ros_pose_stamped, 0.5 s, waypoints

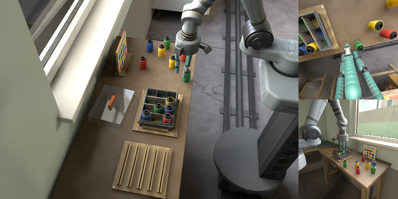R 482 5 114, 2 1 -100, 50 -87 1, 34. Base. Camera 473 953 1046, 11 -63 -77, -98 -18 1
pose: {position: {x: 0.4825, y: 0.0047, z: 0.1138}, orientation: {x: 0.966, y: 0.259, z: 0.012, w: 0.000}}
gripper: {position: 0.0337}
base: {forward: 0.0000, left: 0.0000, turn_left: 0.000}

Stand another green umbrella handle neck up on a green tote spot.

pose: {position: {x: 0.4610, y: -0.0512, z: 0.0930}, orientation: {x: 0.966, y: 0.259, z: 0.003, w: -0.001}}
base: {forward: 0.0000, left: 0.0001, turn_left: 0.000}
